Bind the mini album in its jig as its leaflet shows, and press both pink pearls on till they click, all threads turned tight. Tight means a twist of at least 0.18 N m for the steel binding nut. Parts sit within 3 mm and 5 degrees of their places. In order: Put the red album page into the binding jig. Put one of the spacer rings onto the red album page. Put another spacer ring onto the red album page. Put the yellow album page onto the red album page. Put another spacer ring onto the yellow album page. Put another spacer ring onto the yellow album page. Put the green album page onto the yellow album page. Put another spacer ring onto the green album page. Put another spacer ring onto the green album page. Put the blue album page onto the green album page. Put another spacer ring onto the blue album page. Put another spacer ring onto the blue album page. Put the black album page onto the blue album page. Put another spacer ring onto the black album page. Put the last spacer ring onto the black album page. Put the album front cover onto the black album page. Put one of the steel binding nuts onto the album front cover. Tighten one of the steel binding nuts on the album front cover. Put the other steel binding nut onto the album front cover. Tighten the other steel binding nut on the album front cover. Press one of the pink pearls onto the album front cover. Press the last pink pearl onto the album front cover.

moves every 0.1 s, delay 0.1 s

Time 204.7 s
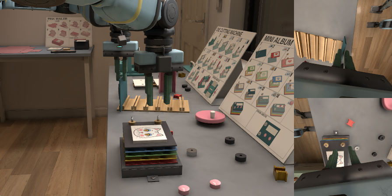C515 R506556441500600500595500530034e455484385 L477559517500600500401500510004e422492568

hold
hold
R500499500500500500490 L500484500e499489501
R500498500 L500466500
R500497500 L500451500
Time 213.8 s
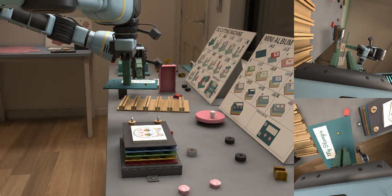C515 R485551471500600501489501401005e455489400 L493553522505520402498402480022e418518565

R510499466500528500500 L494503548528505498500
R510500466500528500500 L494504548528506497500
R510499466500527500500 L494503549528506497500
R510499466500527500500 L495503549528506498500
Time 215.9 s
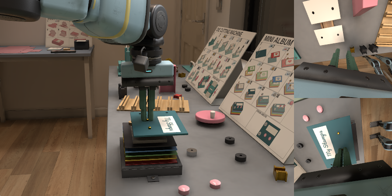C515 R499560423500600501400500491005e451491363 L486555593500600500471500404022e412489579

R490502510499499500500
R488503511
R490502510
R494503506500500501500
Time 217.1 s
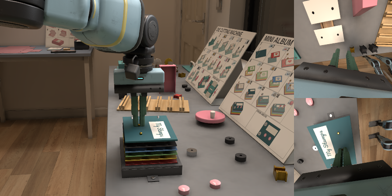C515 R494565428499600500401499490005e452493365 L486555593500600500471500404022e412489579

R500501500
hold
R500500500
hold
hold
R500500499
R500501499500499500500
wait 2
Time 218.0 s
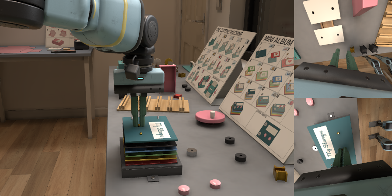C515 R494565428499600500401499489005e452493365 L486555593499600500471500404022e412489579

R500501500
R500502500
hold
hold
hold
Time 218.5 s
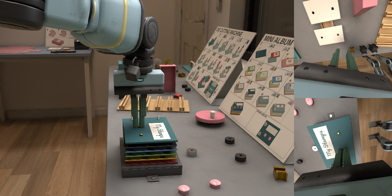C515 R494566428500600500401499489005e452493365 L486555593500600500471500404022e412489579

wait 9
R500500500500500500514 L500500500500500500520
hold
hold
hold
hold
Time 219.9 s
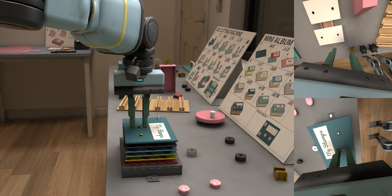C515 R494566428499600500401499489019e452493365 L486555593500600500471500404042e412489579

hold
R500498500
R500485500 L500499501500501500500
R501471500 L498497503500503500500
R500468500 L489488515500511500500
R499475500 L479479528500521500500
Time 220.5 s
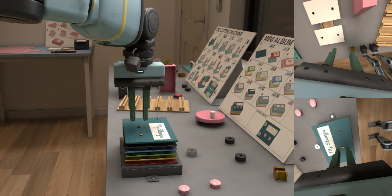C515 R494559427500600500401500489019e452490364 L486555593500600500469500405042e411488579

R500485500 L474473535500526499500
L472472536500528500500
L472472536500529500500
R500501500 L473472536500529500500
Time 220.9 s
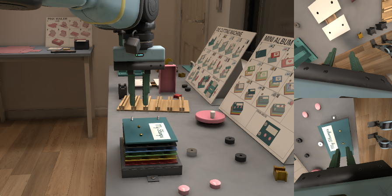C515 R494552427500600500401500489019e451487364 L475544607500600500437500422042e402484586

L473472536500528500500
L473472535500527500500
L478478528500522501500
L485484520500516501500
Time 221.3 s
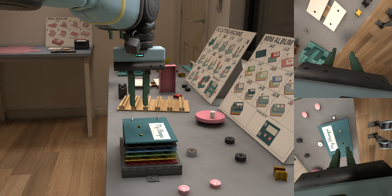C515 R494552427500600500401500489019e451487364 L464532623501600499411501455042e394481590

L492491511500509500500
L497497504501503500500
hold
L501501499500500500500
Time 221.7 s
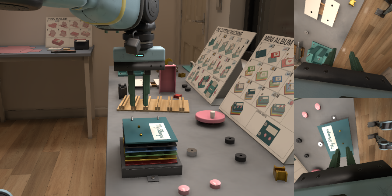C515 R494552427500600500401499489019e451487364 L459527629500600500405500470042e393480590

hold
L500500500
B506502500
B516505500
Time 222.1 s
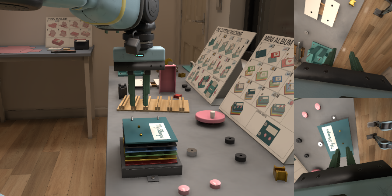C515 R494552427500600500401499489019e451487364 L460527628500600499405500470042e393480590

B528509500
B540512500
B549515500
B555518500
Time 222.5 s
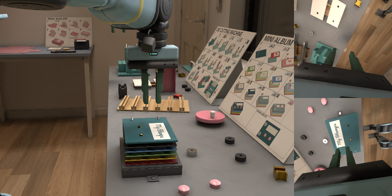C515 R504552432500600500401500489019e462487368 L470527633501600500405501470042e404480595

B559519501
B560519501
B558518500
B554517500
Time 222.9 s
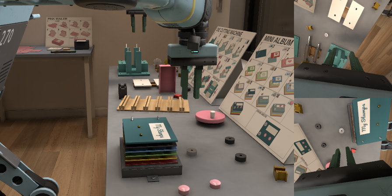C515 R529552443500600500401500489019e487487379 L494527644500600500405500470042e428480605

B548515500
B539512500
B529509500
B517506500
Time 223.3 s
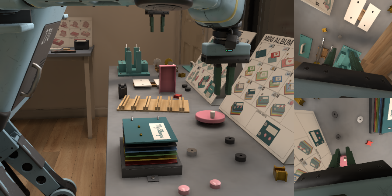C515 R550553452499600500401499489019e507487388 L515528653500600499405500470042e449480614

hold
hold
hold
hold
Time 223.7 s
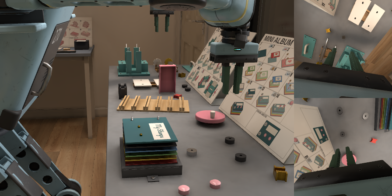C515 R554552454499600500401499489019e511487390 L519527655500600499405500470042e453480616

hold
hold
hold
L499513500
